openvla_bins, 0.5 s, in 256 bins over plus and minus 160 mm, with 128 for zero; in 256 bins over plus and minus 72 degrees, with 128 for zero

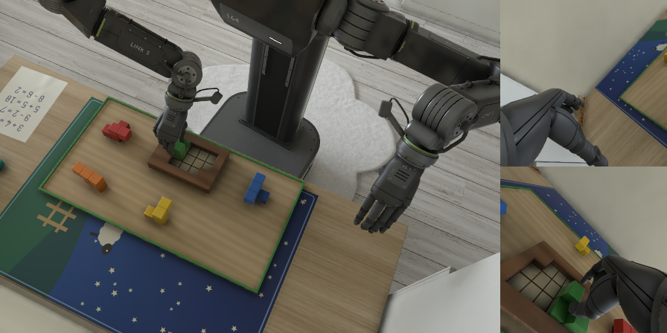R -181 -54 1047, -8 42 90, -41 81 -42, 21, tips 12 16 105, 13 63 106, 5 36 62, -9 34 55, -18 34 49. L 219 61 764, -7 44 90, 52 -75 41, 81, tips 13 10 103, 18 -89 104, 3 -90 105, -11 -90 102, -24 -88 86. Base. Camera 1006, 7 -44 -90

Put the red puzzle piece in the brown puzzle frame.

59 101 126 127 128 128 79 128 128 128 128 128 128 128 128 128 128 128 128 128 128 128 128 128 128 128 128 128 255 128 128 128 128 128 128 128 128 128 128 128 128 128 128 128 128 128 128
